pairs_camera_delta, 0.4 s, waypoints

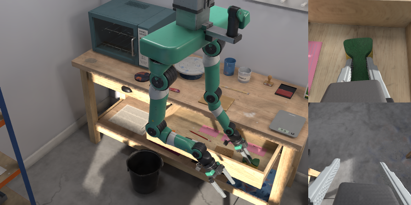R 358 417 1773, 60 78 16, -59 57 -56, 80. L 566 342 2172, 54 79 29, -40 54 -74, 27. Base. Camera 2316, -1 -81 -59

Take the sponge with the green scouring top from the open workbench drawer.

R: position x=+0 y=+0 z=+0 | L: position x=+6 y=-12 z=-12 rotation rx=-0.5 ry=-0.3 rz=+0.4 grip=-4
